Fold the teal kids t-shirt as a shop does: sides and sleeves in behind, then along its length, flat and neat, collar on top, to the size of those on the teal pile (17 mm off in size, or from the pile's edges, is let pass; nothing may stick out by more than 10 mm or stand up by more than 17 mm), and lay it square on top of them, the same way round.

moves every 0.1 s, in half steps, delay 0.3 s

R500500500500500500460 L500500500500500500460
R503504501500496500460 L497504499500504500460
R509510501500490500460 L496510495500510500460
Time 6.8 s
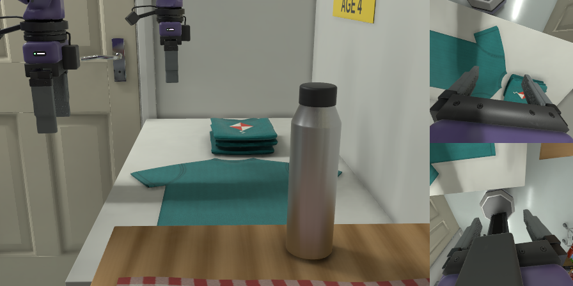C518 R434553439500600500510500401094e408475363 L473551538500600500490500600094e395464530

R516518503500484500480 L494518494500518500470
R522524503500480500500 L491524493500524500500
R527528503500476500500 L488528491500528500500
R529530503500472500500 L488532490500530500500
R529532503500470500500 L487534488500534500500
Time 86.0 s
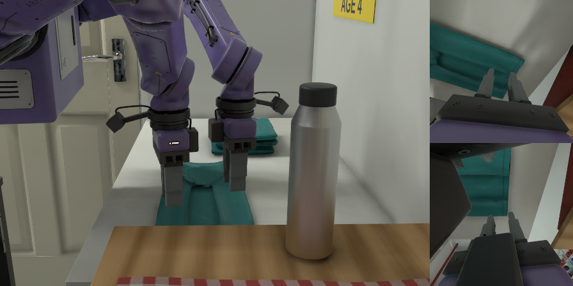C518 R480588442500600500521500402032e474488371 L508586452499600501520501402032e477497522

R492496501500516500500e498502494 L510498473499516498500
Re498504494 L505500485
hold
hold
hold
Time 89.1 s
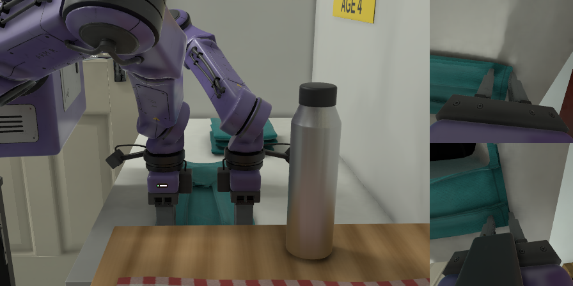C518 R477606442500600500501500400032e475503373 L511606443499600500501500400032e476523514

R500504500
R500506500 L500504500
R500506500
R498506501
L500504500
R500504500
R500504500
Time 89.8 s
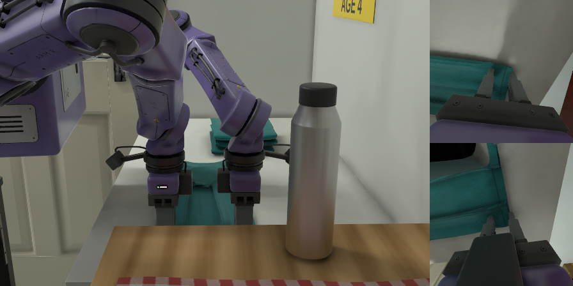C518 R477607442500600500501500400032e476504373 L511606443499600500501500400032e476524514

hold
L500504500
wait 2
R499504503 L499504503
R499504504500500500495 L499504504500500500494
R500504506 L500504506
R500504506500500500496 L500504506500500500496
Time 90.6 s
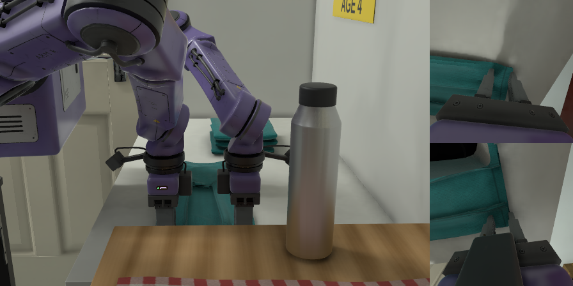C518 R477607442500600500501500400032e476504373 L511607443499600500501500400032e476524514

R500504506 L501504508
R500504506501500502496 L501506508500500500496
R500504506 L501504508
R500506506500500500495 L501506508500498500495
R500504506 L501504508
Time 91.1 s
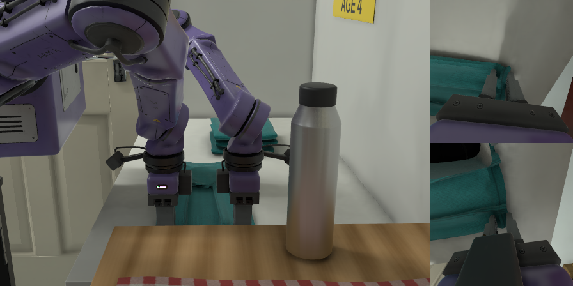C518 R477607443500600500501500400023e477503374 L511607444500600500501500400023e476523515

R500504506500500500495 L501504508500500500496
R500504506 L503504508
R500504506501500502496 L503506508500500500495
hold
R501506504 L501504504
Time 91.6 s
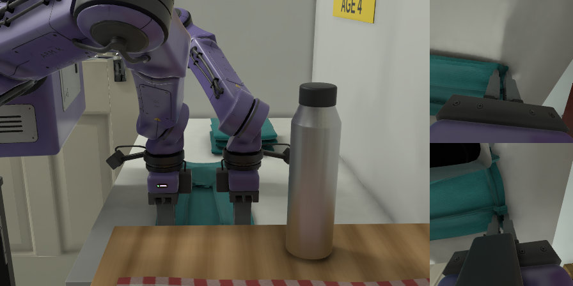C518 R477607444500600500501500400012e478503376 L510607445500600499501499400013e477523516

L501504504
R501504502
L501506504
hold
hold
L501504502
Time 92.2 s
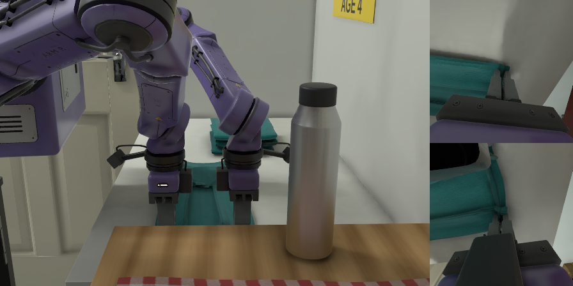C518 R477607445500600500501500400009e478503376 L511607446500600499501499400008e477522517

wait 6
L501506502
hold
hold
hold
L503504501
hold
R500506500
L501506502
hold
R501504502
hold
hold
L501504502
hold
hold
hold
L501506502
hold
hold
hold
hold
hold
R502506499
hold
R500504500
hold
hold
hold
R500506500
hold
L501504502
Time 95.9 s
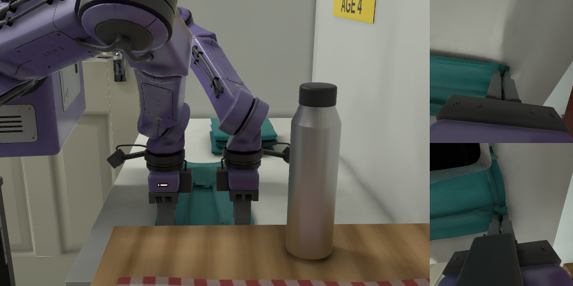C518 R477607445500600500501500400009e478503376 L510607446500600499501499400008e477522517

R502504499
R502504499500500500500
L503506501
hold
hold
hold
R500506500
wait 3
R503498501 L501498504502500499500
R503488501498500501500 L504490505
R503474503494500500500 L504474505497500499500
R501458504487500500500 L502460506489500500500
R498444507482500498500 L501444508483500500500
R499434509478500499500e502442546 L499434509478500499500
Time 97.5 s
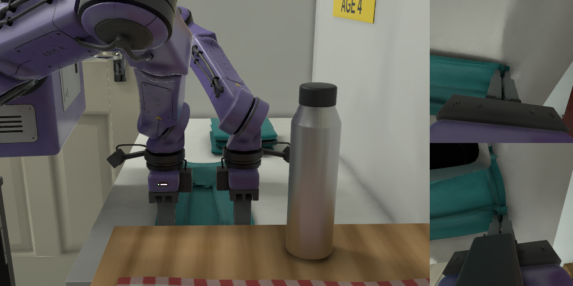C518 R477606445500600500501500400008e478503377 L511606446500600500501500400008e477522517

R498428511476500498500e500440553 L500428511477500500500
R500426511475500501500e496438554 L500424511475500501500
R500424511475500501500e489438559 L500422511475500501500
R500422513475500501500e485440559 L498420513475500501500
R499422515475500501500e482442557 L499422515475500501500
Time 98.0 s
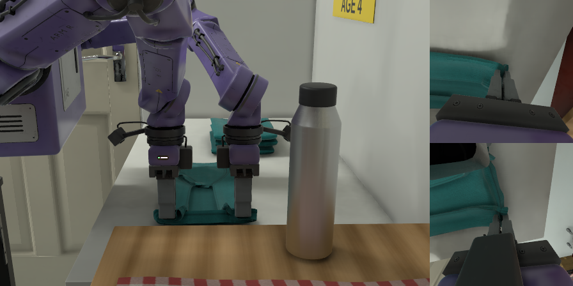C518 R478596446500599489501489401008e478493383 L511596447500599489501489401008e478515526

R497424516475500501500e482446557 L499424515475500501500
R498428518475500501500e482450555 L499426515477500500500
R498432518478500499500 L500432517478500499500
R499438520483500500500 L499438522483500500500
R500444523487500500500 L501444525
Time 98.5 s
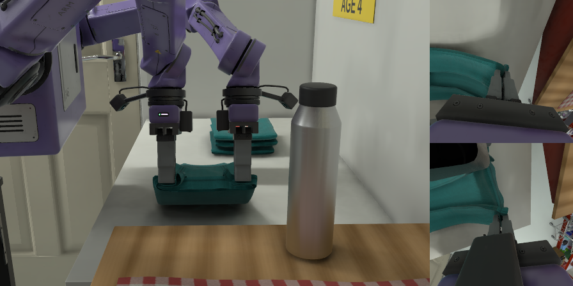C518 R478582448500596474501474404008e475481394 L511582450500597474502474403008e479509541

R500454536 L498454535494502500500e490492548
R500464549 L498464547
R499474562502500499500e504494547 L499474562500500500500
R500484570504500501500 L500484570503500501500
R498492573506500500500 L498490573504500501500
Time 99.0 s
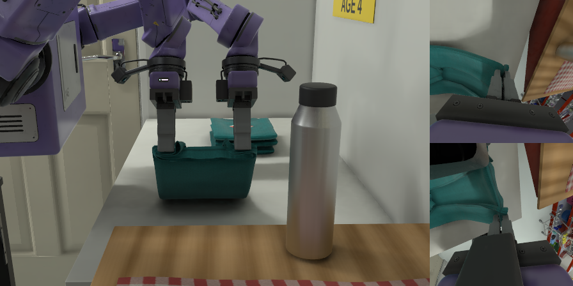C518 R477569452501592462501462408008e471473403 L511569454501593462501462407008e477505551

R498496566 L498496566507500502500
R498500547504500501500 L498500547
hold
L500500511
R501500502 L501500502
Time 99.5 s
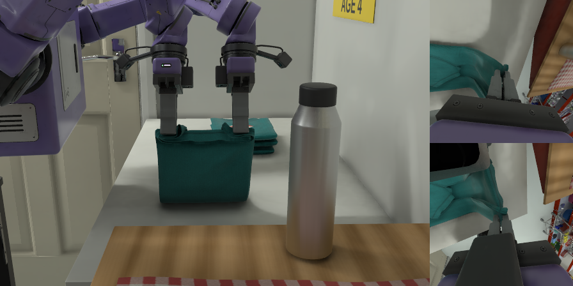C518 R477565466500593463501463407008e472472413 L511565467501593463501463407008e473504562

hold
hold
hold
hold
hold
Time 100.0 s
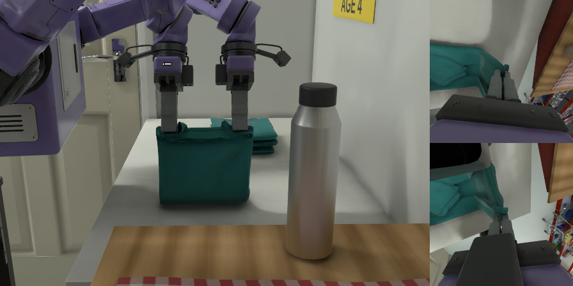C518 R477565469500593464501464407008e472472416 L511565471500594465501465406008e472503564

Re506508494
Re526526484
Re546550473
Re558570466
Re560582466
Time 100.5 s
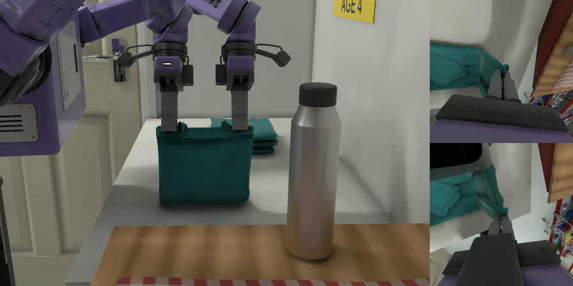C518 R477565469500593464501464407008e473472416 L511565471500594465501465406008e472503564

Re557588469
R501500502e551586477 L501498502
R497500520502500499500e538564499 L495498517502500499500
R492500543504500499500e523538530 L492498537
R490500561506500498500e513518548 L489500553504500499500
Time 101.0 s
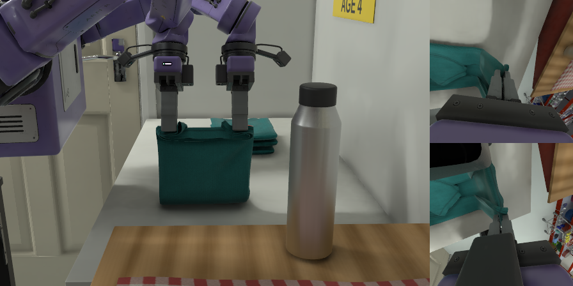C518 R477565469500593464501464407008e482485410 L511565471500594465501465406008e472503564

R493502568506500500500e509512554 L493504562504500499500
R495510563506500500500e507514550 L494512561506500500500
R499520556e508520546 L498522554
R500530549504498501500 L500530549506500500500
R500536547504500501500 L500536547504500501500
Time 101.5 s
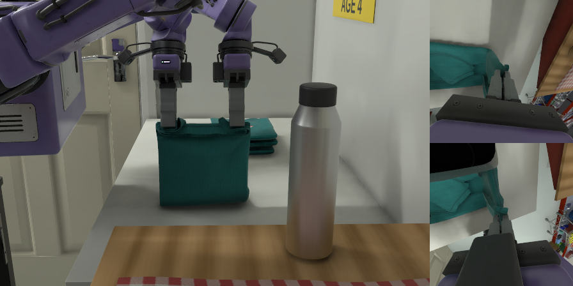C518 R476565478501594467501467406008e488493415 L509565479501594466501466406008e470503570

R499540549506500500500 L499538549504500501500
R499540549 L499538549504500501500
R499540549506500500500e508534540 L499540549504500501500
R498540547e506536540 L498540547504500501500e487522530
R500540547506500500500e506540540 L500540547504500501500
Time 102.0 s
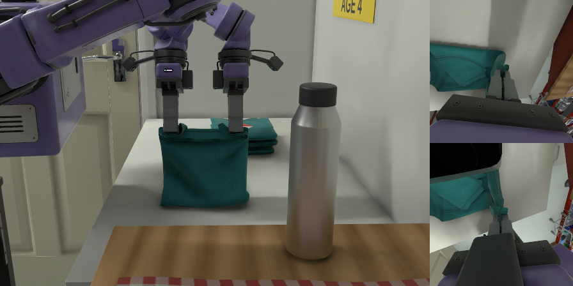C518 R476571488500595469501469405008e489498424 L509571489501595470501470405008e467505576

R498540547 L498540547504500501500
R498540547 L499540549506500500500
R498540547504500499500 L499540549
R500540547506500500500e498538541 L498540547506500500500
R499540549e498538535 L498540547
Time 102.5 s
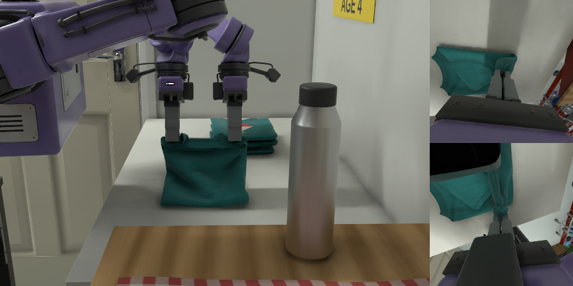C518 R476579498500596472501472404008e490505432 L509579498501596472501472404008e464509582

R500540549506498500500e497540533 L500540547504500501500
R499540549e493538539 L500540549504500501500
R498540547506500500500 L499540549504500501500
R498540547e493544532 L499540549
R498540547506500500500e492546531 L498540547504500499500
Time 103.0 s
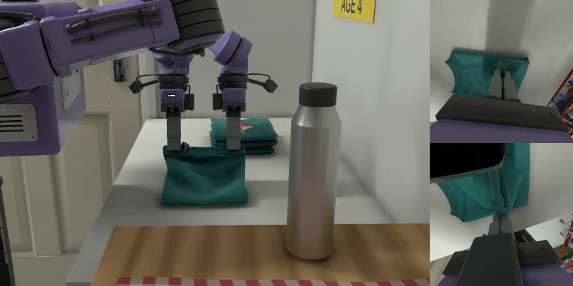C518 R476587507500597475501475403008e490511441 L509587508500597475501475403008e461512587

R500540547e488544536 L500540547506500500500
R499540549506500498500e484542540 L500540547
R499540549 L500540549506500500500
R500538549506500500500 L499540549
R499538545 L498538547504500499500e481520519
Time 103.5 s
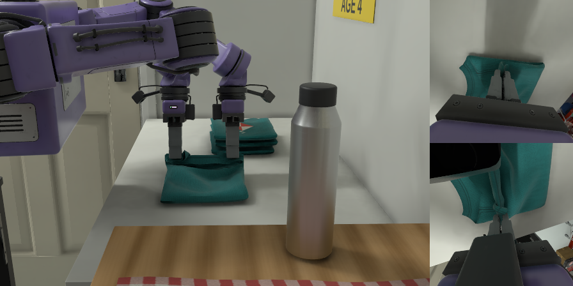C518 R476595517500598478501478402008e488520448 L509595517500598478501478402008e458515591

R500528534 L498528535e486518514
Le492512507
hold
R501500502502500499500
R500500500 L500500500
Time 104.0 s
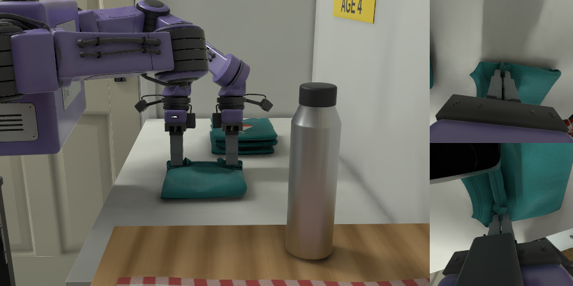C518 R475602526500598480501480402008e484526455 L509602526501598480501480402008e455519594

hold
hold
R499500504504500501508 L499500504505500502508
R500498506508500499518 L500498506510500503518
R500498511513500500500 L500498511513500502500
R500498513513500500504 L500498513513500500504
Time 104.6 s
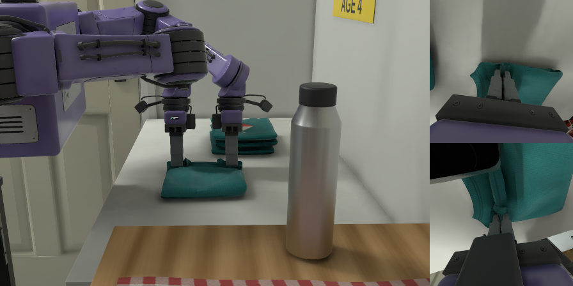C518 R475603526500598481501481402008e484527456 L509603527501598481501481402008e454519595

R500500517513500500500 L500500517513500500500
R499500520513500500500 L500500519513500500500
R500500523513500500500 L499500522513500502500
R500498523513500502500 L500500523513500502500
R500498523515500501500 L500498523515500501500
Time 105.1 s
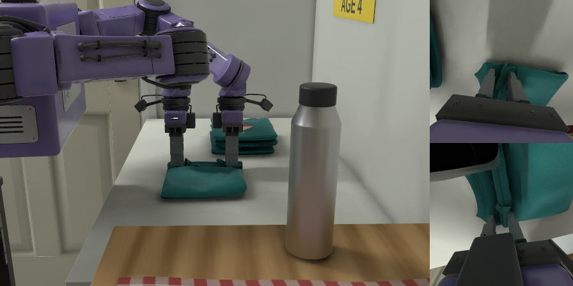C518 R475602528500599488501488401030e485528454 L509602529500599488501488401030e456518593

R500494523517500500500 L501496525517500500500
R500490523517500500500e506510487 L500490523517500500500
R499486522515500501500 L499484520515500501500e501488497
R499478515513500500500 L499478515511500500500
R500472511 L500472511508500499500
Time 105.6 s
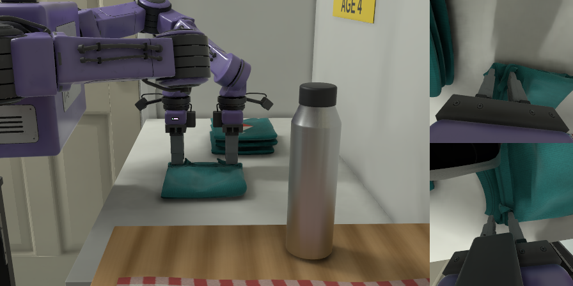C518 R475602533500600497501497400030e485529453 L509602533500600497501497400030e456515592

R500466506506500500500 L500466506
R499466503 L499464503
R500474500 L498474501
hold
R500494500
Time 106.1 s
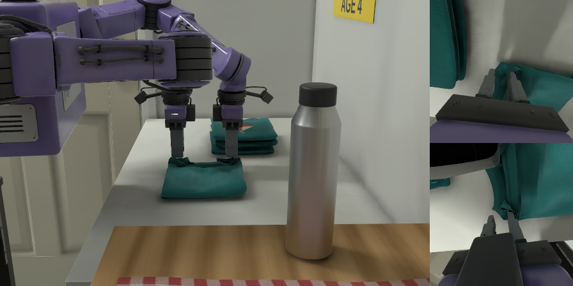C518 R475599536500600505501505400030e486528451 L509599536500600505501505400030e456513592

hold
hold
hold
hold
hold
R501500491500500500476 L501498491503500501476
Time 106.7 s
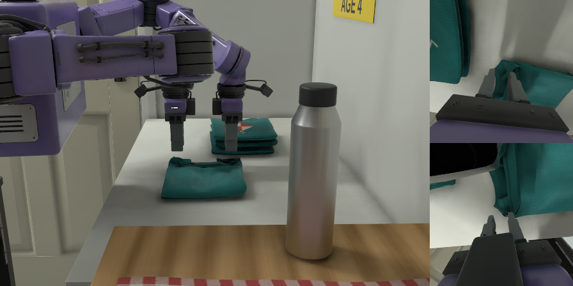C518 R475594536500600506501506400030e487526451 L509595537500600505502505400030e456511592

R500498483 L500498483
R501496474 L499496475
R501496468e513498472 L499496468
R502498463502500499500e516498462 L500498464502500499500
R503500461e517500460 L498500460
R502506459e516500456 L500504458502502499500
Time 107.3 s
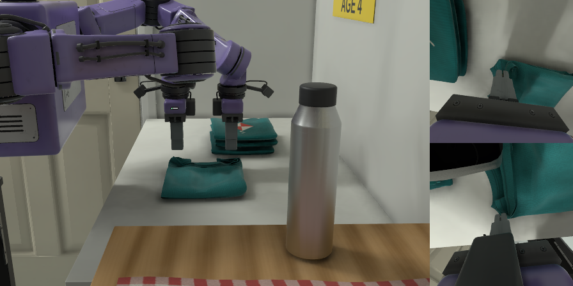C518 R475594534500600506501506400002e487526449 L509594534499600506501506400002e457510591

R502510457e515504459 L500510458
R502514459503500501500 L500512460503502501500
R501516461 L499516462503500501500
R502516465 L499516467
R501516472 L498516471502500499500
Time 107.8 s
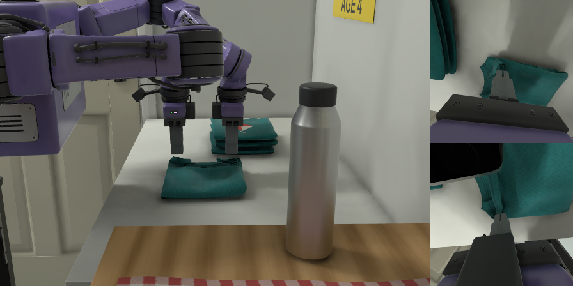C518 R476595526501600507501507400002e491526441 L509595526500600508501508400002e462509586

R500520481 L500520481
R499526490 L499524490e510518492
R501530496 L499530496
R502530499e499522498 L500530500
R501526502 L500528500
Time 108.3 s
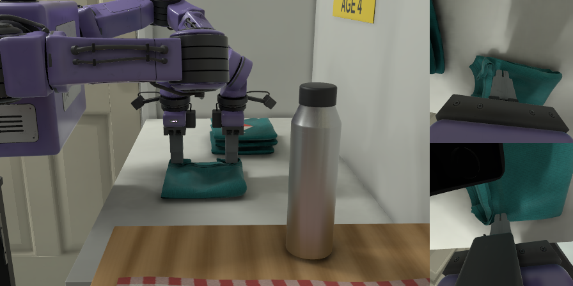C518 R476598520500600508501508400002e493527435 L508598521499600509501509400002e466510580

R498522501 L500522500
R500514500 L500514500
hold
hold
hold
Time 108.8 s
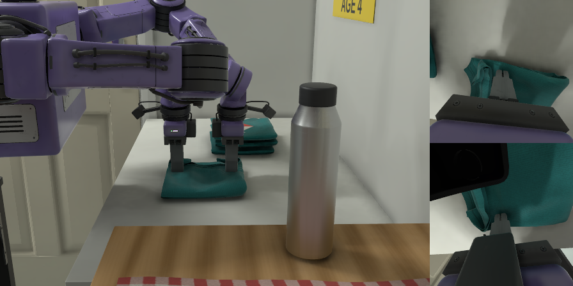C518 R476604520500600508501508400002e492530435 L508604520500600509501509400002e467513579

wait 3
R498502501 L500502500
hold
L500504500
R500502500
hold
R500504500
L500502500
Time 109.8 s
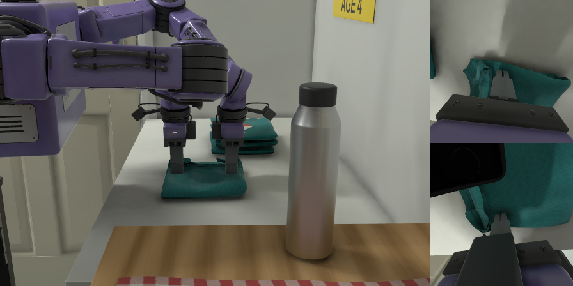C518 R476605520500600508501508400002e492531435 L508605520500600509501509400002e467514579

hold
hold
L500502500
R500502500
hold
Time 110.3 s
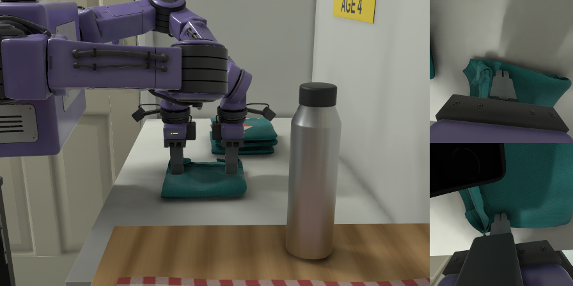C518 R476605520500600508501508400002e492531435 L508605520500600509501509400002e467514579

L500502500
R500502500
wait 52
R500504500 L499502503
hold
L501504502
L500502500
hold
R499502503 L501502502
R500502506500500500508 L500504506500500500507
R499502509 L501504508
R501504510500500500506 L500502511500500500509
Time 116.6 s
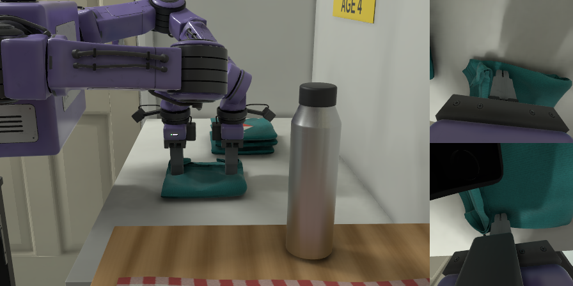C518 R476605520500600508501508400002e492531435 L508605520500600509501509400002e467514579

R501504510 L500502511
R501504510500500500507 L500502511500500500507
R500502511 L500504511
R500502511500500500506 L500502511500500500507
R500502511 L500502511
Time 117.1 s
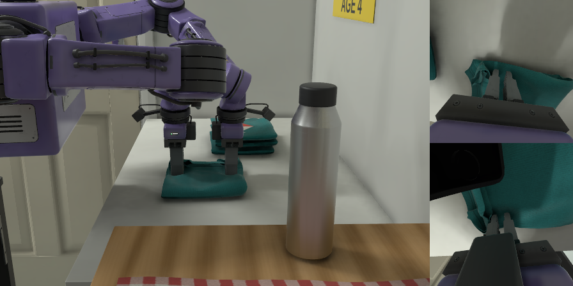C518 R476605521500600508501508400021e492531437 L508605522500600509501509400020e467514580

R500504511500500500507 L501502510501500502507
R500504511 L501504510
R501504510500500500507 L501504510501500502506
R501502510 L500502511
R501502510501500502506 L500502511500500500507
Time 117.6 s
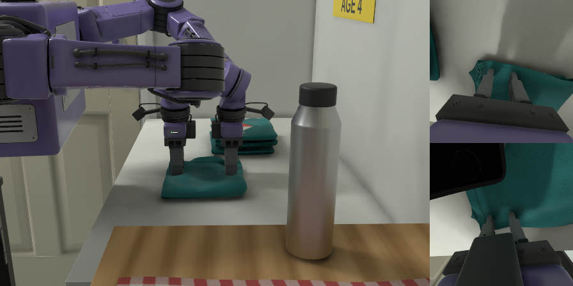C518 R476605523500600508501508400034e491531439 L508605524500600509500509400034e466514582

R500502513 L500502513
R500504511503500501507 L500504513502500499507
R500504511502500499500 L500502513
R500504511502500499507 L500502511502500499506
R500502513 L500502511
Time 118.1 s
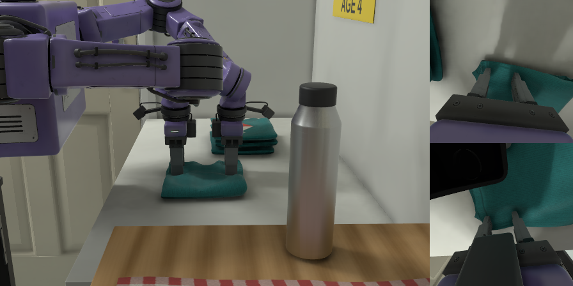C518 R476605525500600508501508400053e491531441 L508605526500600509500509400053e465514583

R500504511500500500506 L500504511500500500507
R501504510 L501504510
R502504506
R501502504 L501502504503500501497
hold
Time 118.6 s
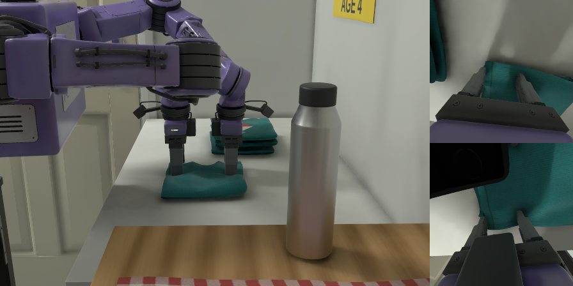C518 R476605527500600508501508400066e490531443 L508605528500600509501509400066e464514584

L501502504503500501509
hold
hold
hold
hold
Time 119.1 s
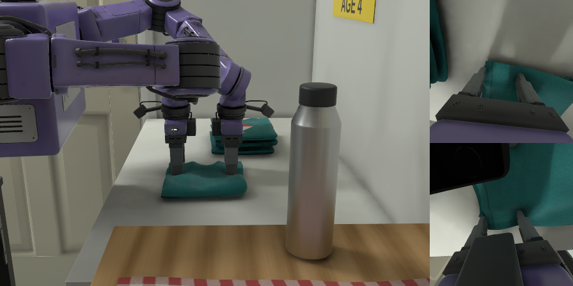C518 R476605528501600507501507400066e490531443 L508605528499600509500509400065e464514584

hold
R501502502 L500502500
R501492502e501492497 L500492500e500488500
R501474502e501476497 L500474500e500474500
R501454502e501458497 L501454502e498456501
R500446500e501448497 L500446500e498448501
R499446498e501448497 L500446500e498448501
R499452498e501452497 L500452500e500452500
R500464500e500462500 L500464500e502460499
Re498476501 Le502474499
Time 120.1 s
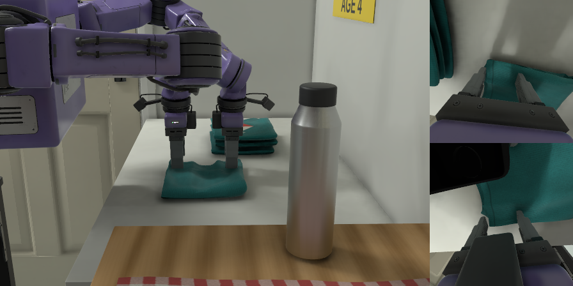C518 R476600528500600508501508400066e490525443 L508599528499600509501509400065e463509584

hold
hold
hold
hold
Le496510508
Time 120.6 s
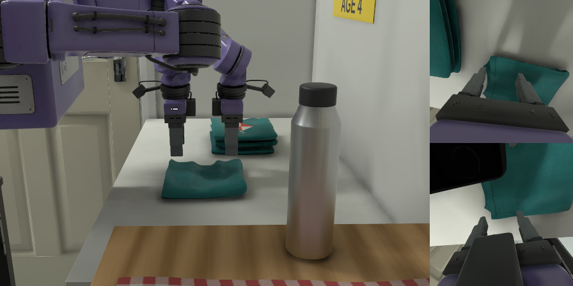C518 R476593528500600508501508400066e490519443 L508593528499600510500510400065e464501584

Le492536518
Le489560523
Le486574526
Le484576521
Le481576519
R501498496500498500479 L502500499499498498479e483572512
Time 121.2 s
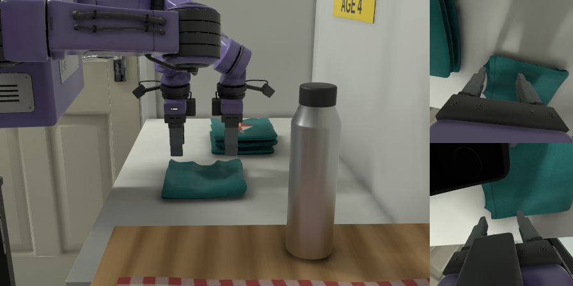C518 R476593528500600508501508400066e490518443 L508593528499600509500509400065e463506586

R501492480501488502500 L509492497499486498500
R501484461501476502500 L520486491497474499500
R504480446501466502500e518494445 L526480489497464499500
R505480437500462500500e519496434 L528480488497460499500
R508480433500458500500e516498437 L526480489499458498500
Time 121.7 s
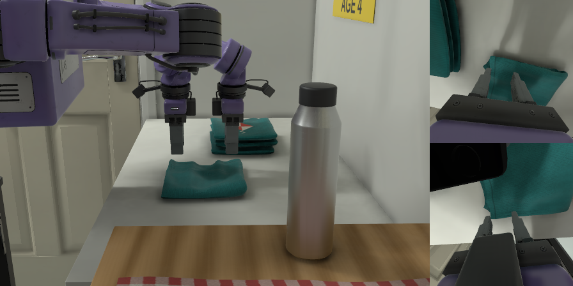C518 R476593527500600508503508400045e490518442 L508593528500600509502509400044e460520589

R509482431498458501500e514494433 L523480492499458498500
R511482430498456501500e512494432 L519482493500456500500
R514482427497456499500e509496431 L516482492498456501500
R515480424497454499500e506500428 L513482493498454501500
R518482421497454499500 L508480493499454498500
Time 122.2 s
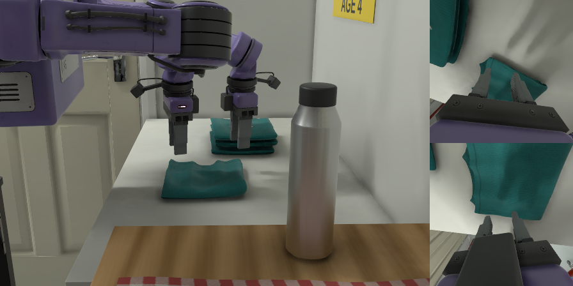C518 R477589516498600508528509404045e493517430 L513589526498600507528508404044e463518586

R520482420498454501500 L504480492499454498500
R525482421498452501500 L499480492499452498500
R527482420497452499500e493500422 L495482491499452498500
R529482422497452499500e490500425 L490482491500450500500
R531482421497450499500e486504426 L485482488500450500500
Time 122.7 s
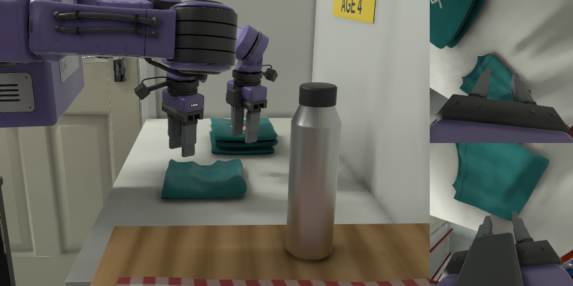C518 R481585499496600506558508419045e495517415 L516585525496600506559507419044e464514585

R534480422497450499500e484498425 L482480485498450501500
R534482424497450499500e481502430 L475480483497450499500
R538482427499450498500 L472480482499450498500
R539484431499448498500 L467484478499450498500e494484506
R541486432499448498500 L465486474500448500500
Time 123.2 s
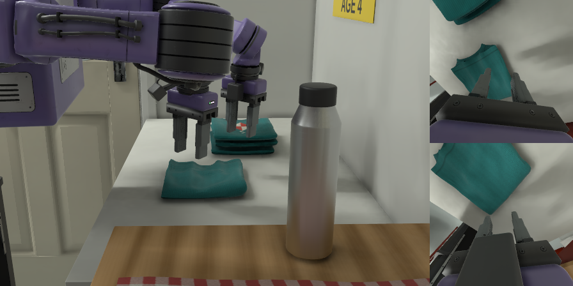C518 R487581484495600504582506443045e493516400 L514581522495600504583506444044e464510585

R542492434497448499500 L462492471500448500500
R544496438497448499500e477512455 L459494468500448500500
R543500442497448499500 L455498463499448498500
R542500447499448498500 L451500458499448498500e504484492
R541500449499448498500 L450500454499448498500e508488487
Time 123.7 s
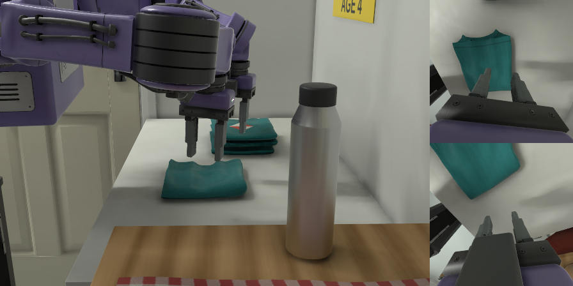C518 R495578470495600502597505475045e488517387 L507578518496600502597505476044e464506585

R541500454499448498500 L448500451500448500500
R538500459499448498500 L449500446500448500500
R536500464499448498500 L449500442500448500500
R533500467501448497500 L448500438500448500500
R532498470501448497500e488512485 L449498435499448498500e522476456
